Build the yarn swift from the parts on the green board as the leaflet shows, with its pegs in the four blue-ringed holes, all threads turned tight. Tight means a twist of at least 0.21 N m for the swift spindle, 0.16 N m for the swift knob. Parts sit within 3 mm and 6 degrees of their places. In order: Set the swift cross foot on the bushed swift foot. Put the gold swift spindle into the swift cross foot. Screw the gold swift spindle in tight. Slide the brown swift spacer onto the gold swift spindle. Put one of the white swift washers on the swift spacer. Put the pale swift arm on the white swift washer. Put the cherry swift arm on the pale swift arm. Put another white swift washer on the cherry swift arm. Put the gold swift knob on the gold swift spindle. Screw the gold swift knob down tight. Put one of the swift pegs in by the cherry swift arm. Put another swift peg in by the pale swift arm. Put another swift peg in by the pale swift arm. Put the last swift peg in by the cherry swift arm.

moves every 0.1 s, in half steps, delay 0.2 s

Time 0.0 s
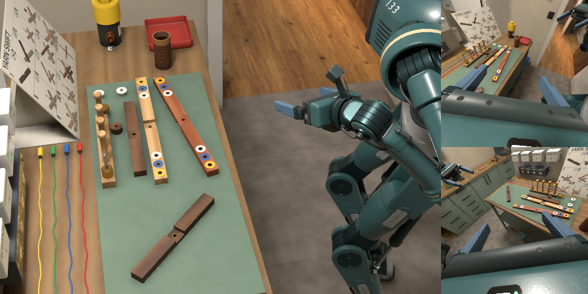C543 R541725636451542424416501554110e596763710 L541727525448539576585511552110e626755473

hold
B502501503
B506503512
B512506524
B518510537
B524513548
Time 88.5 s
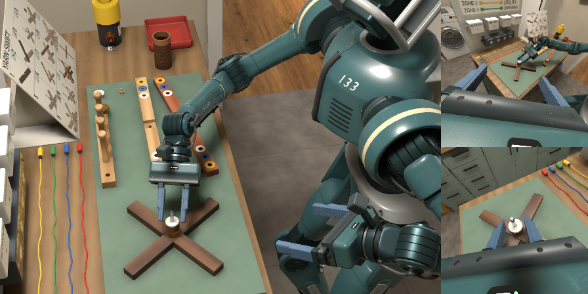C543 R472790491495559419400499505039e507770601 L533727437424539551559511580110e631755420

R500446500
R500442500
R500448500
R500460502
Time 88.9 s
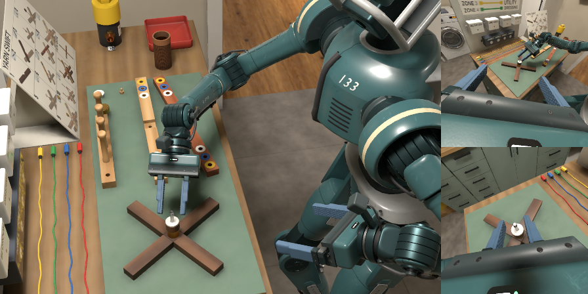C543 R472782491495559419400499505039e505767601 L533727437424539551559511580110e631755420

R500474500
R500486500
R502494500
hold
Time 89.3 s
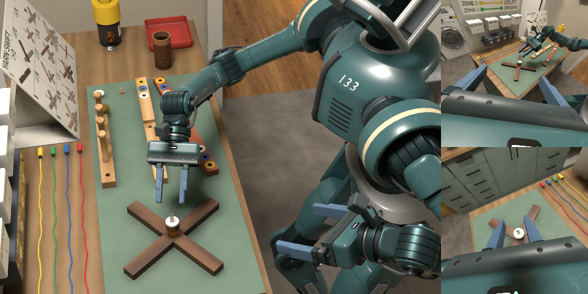C543 R472774491495559420400499505039e502764601 L533727437424539551559511580110e631755420

hold
hold
B500498502
B499492508
B499484515
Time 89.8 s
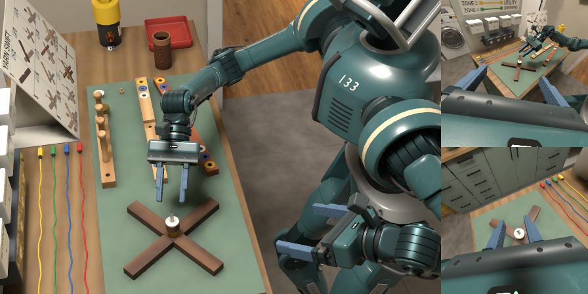C543 R472774491495559419400499505039e502764601 L533727437424539551559511580110e631755420

B499477522
B499472528
B498469531
R500498500 B498468532
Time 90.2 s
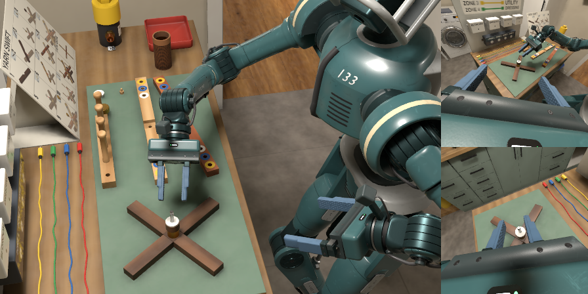C543 R473774492499559419400499500039e499764603 L537727442421539548555511582110e635755428

B498469530
B499473527
B499480520
B499488513
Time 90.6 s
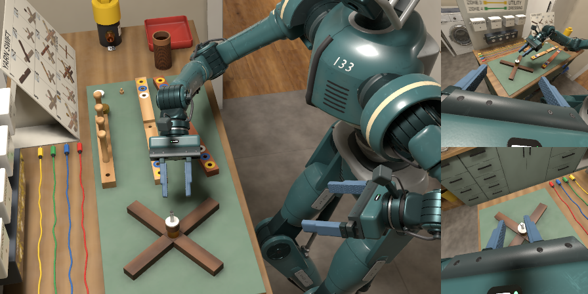C543 R475773495506559419400499491039e491764607 L543727451417539540548511587110e642755445

hold
hold
hold
hold
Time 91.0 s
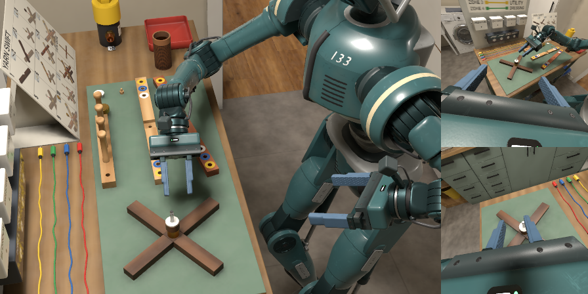C543 R476773496509559420401499488039e487764609 L546727453416539537545511589110e645755454

hold
R494504523500500500507
R487510546500498500500
R478518575502498500500
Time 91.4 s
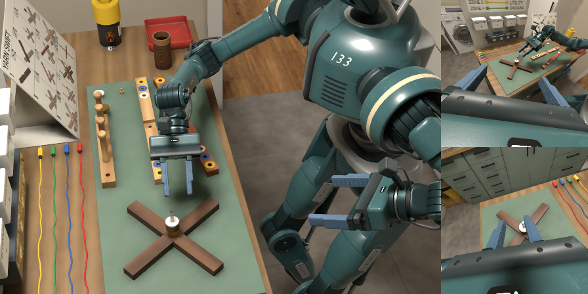C543 R476773496509559420401499488039e487764609 L546727453416539538545511589110e645755453

R474520591502498500500
R471522602502496500500
R471524604
R471524604502496500500
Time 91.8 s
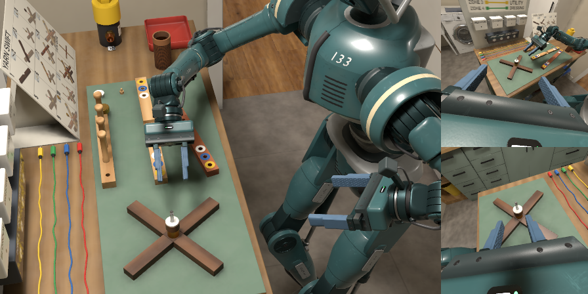C543 R471777513510560420401499487046e489764622 L545727453416539538545511589110e645755453

R471524604502496500500
R471524604502496500500
R471524604502496500500
R471522602
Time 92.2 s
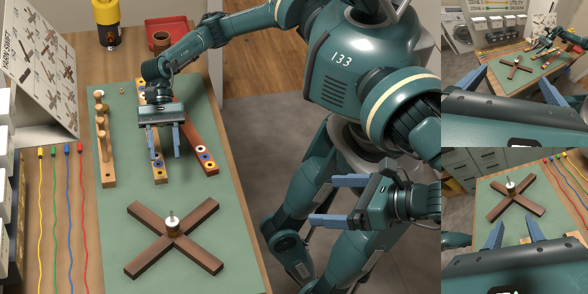C543 R465782535512561421401499484046e494761640 L546727453416539538545511589110e645755453

R471524602502498500500
R471524602504496500500
R471524604
R471524604502496500500
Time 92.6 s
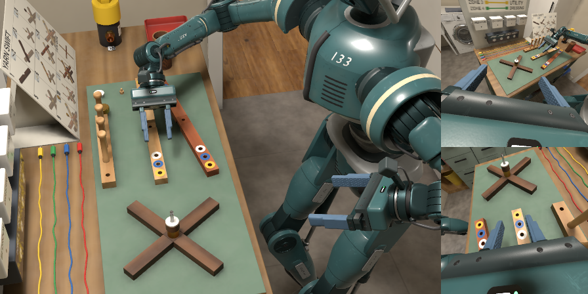C543 R459786557513562422402499482046e501757654 L546727453416539538545511589110e645755453

R471524604
R471524600502498500500
R472522594502498500500
R478518575502496500500
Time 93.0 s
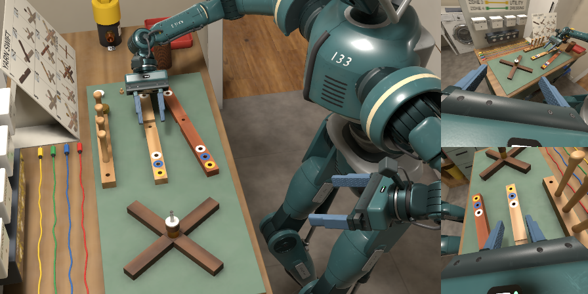C543 R453791579515562423402499480046e506752662 L546727453416539538545511589110e645755453

R485512550
R493508529
R496504517
R497502508
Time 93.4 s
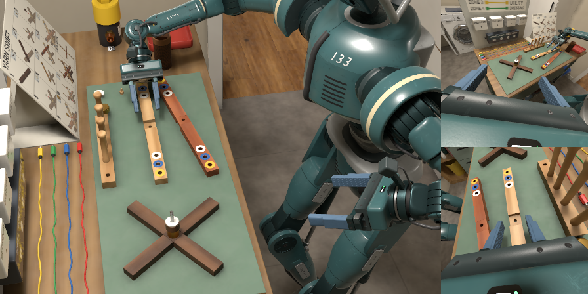C543 R449794593517563424402499478046e508750664 L545727453416539538545511589110e645755453

hold
hold
hold
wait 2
R502518500502500500500
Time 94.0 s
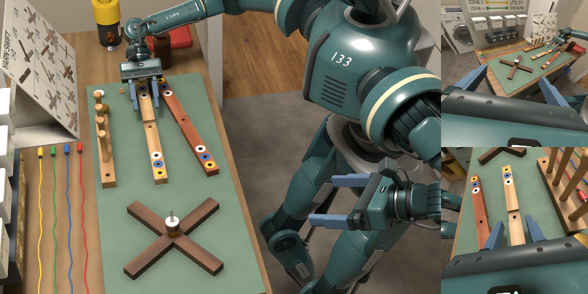C543 R449795595517563424402500478046e508750665 L545727453416539538545511589110e645755453

R504534498
R504540498
R502534500
R500524502
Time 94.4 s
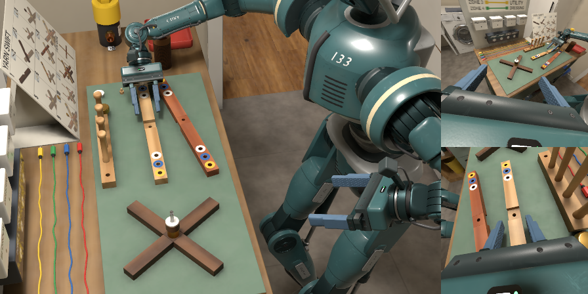C543 R449799594517564425403500478046e508751664 L545727453416539538545511589110e645755453

R500516500
hold
hold
R500500500502500502460
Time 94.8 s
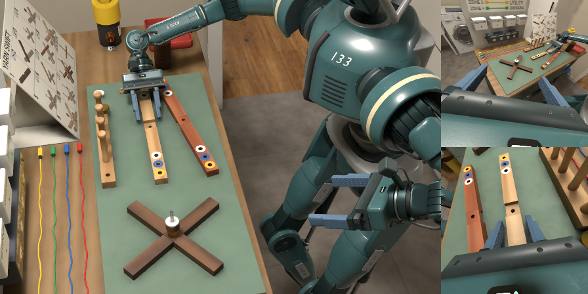C543 R449804595517564425402500478046e508753663 L545727453416539538545511589110e645755453

R500500500500500502460
R500500500500500500460
hold
hold
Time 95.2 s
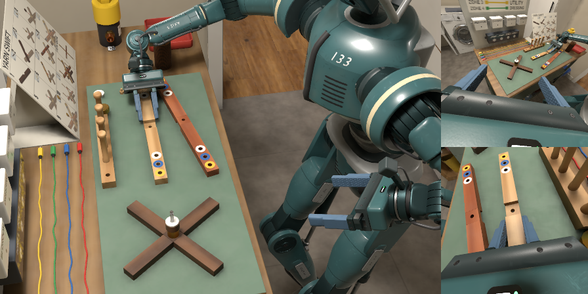C543 R449804594517564425403499478032e508753663 L546727453416539538545511589110e645755453

hold
R502482496500498500500
R504464483500496500500
R509454453500492500500
R513454422500486500500
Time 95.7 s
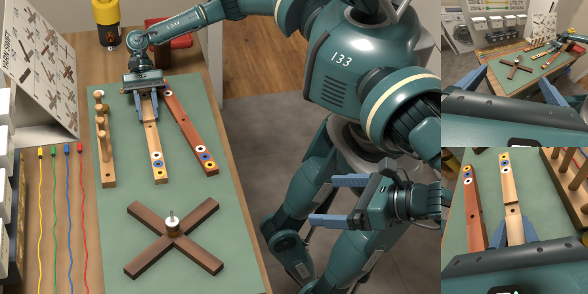C543 R450803594517564425403500477032e508753663 L545727453416539538545511589110e645755453

R518454405498482500500
R519454403498482500500
R519456401498482500500
R519456403500482500500
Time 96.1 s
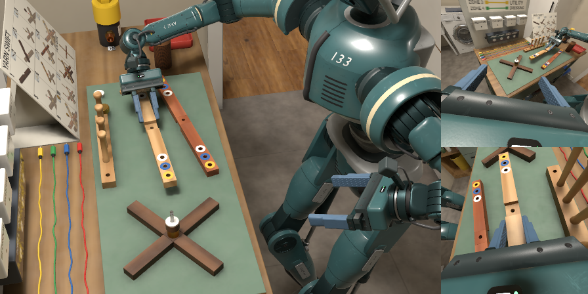C543 R452794580524565427405500469032e503754658 L545727453416539538545511589110e645755453

R519456403500482500500
R519456403498482500500
R517456403498482498500
R517456403500482498500
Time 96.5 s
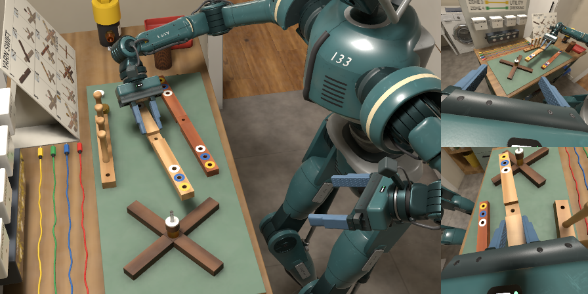C543 R456785559533565431410500456032e494756645 L545727453416539537545511589110e645755453

R519456403500482500500
R519456403498482500500
R519454403498482500500
R517456403500482500500
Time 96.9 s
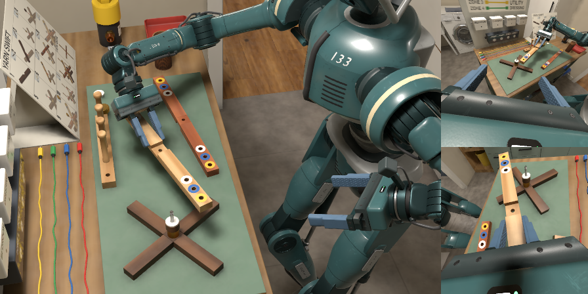C543 R460776539543564436417500444032e485755628 L545727453416539537545511589110e645755453

R517456403500482500500
R518458405500484500500
R518470405498484500500
R516488410498484502500
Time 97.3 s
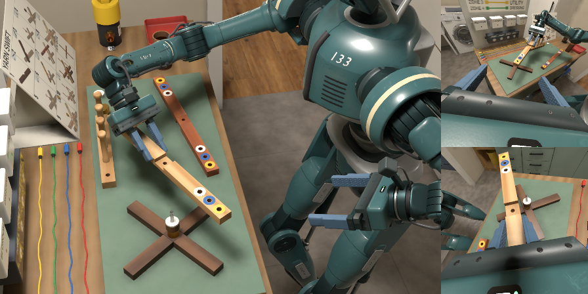C543 R464767518552564443425501433032e479750607 L545727453416539537545511589110e645755453

R513524432500488500500
R507552457500492500500
R502560482
R499548494
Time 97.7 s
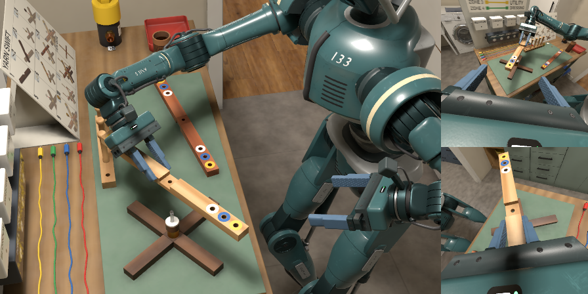C543 R467764500558564449434500425032e480743586 L546727453416539537545511589110e645755453

R498532500
R500518500
hold
hold
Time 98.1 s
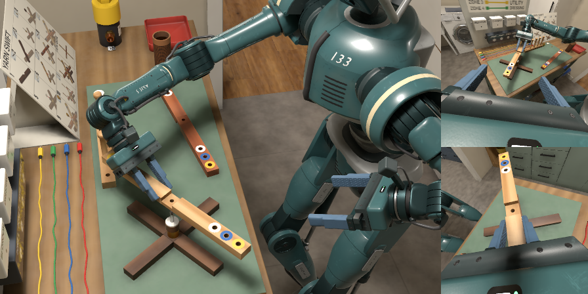C543 R467775498558564450435500424032e482745583 L545727453416539538545511589110e645755453

hold
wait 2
R498506498
R496512496498502498500
R496514496
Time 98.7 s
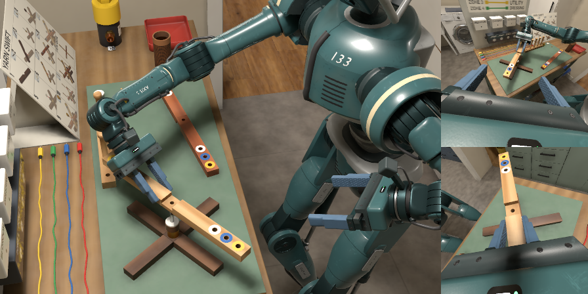C543 R467776497558564450435500424032e482746583 L545727453416539538545511589110e645755453

R498514498498500500500
R500512500
R500510500
R500510500
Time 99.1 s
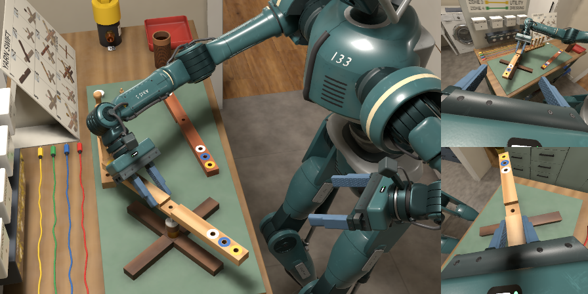C543 R467779497558563449434500425032e483747582 L545727453416539538545511589110e645755453

R500512500
R500512500
R500510500
hold
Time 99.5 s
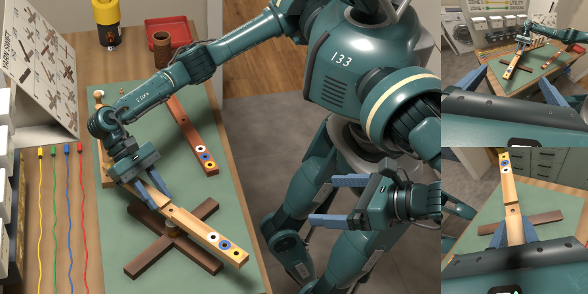C543 R467782497558563449434499425032e483747582 L545727453416539538545511589110e645755453

hold
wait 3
R502504502
R502504504
R502504504
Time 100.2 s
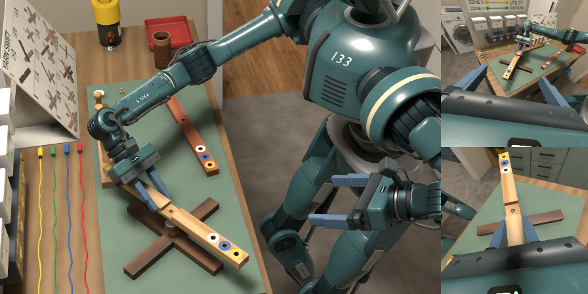C543 R467782497558563449434499425032e483748582 L546727453416539538545511589110e645755453

hold
hold
R500498500
hold
hold
